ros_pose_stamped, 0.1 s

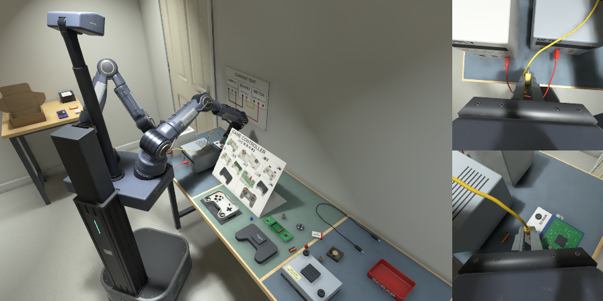R 574 -344 75, -1 59 -81, 100 2 0, 11. L 322 -66 124, 31 -24 -92, -61 -79 0, 11. Base. Camera -806 -844 980, 79 27 -56, 31 -95 -2
right_pose: {position: {x: 0.5743, y: -0.3441, z: 0.0745}, orientation: {x: -0.666, y: -0.678, z: -0.219, w: 0.220}}
right_gripper: {position: 0.0109}
left_pose: {position: {x: 0.3216, y: -0.0661, z: 0.1237}, orientation: {x: 0.927, y: -0.316, z: 0.189, w: 0.067}}
left_gripper: {position: 0.0109}
base: {forward: 0.0000, left: 0.0000, turn_left: 0.000}

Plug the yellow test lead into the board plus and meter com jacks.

right_pose: {position: {x: 0.5744, y: -0.3444, z: 0.0714}, orientation: {x: -0.667, y: -0.678, z: -0.216, w: 0.221}}
right_gripper: {position: 0.0000}
left_gripper: {position: 0.0000}
